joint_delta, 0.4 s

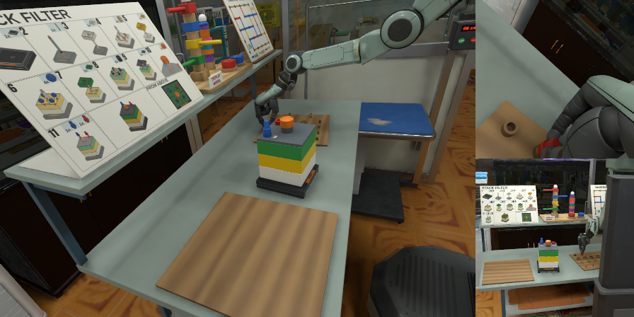R joints 5 36 42 17 -45 -29, 791 -4 52, 1 0 -100, 96 27 0, 0, tips 19 42 148, 22 69 150, 8 53 79, -14 50 70. Torso joints 834. Base. Camera 316 914 494, 50 -70 -50, -85 -52 -12

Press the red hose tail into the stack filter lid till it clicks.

R483448661466399554500t501510497i501492497m500501498r500501497 B500500500
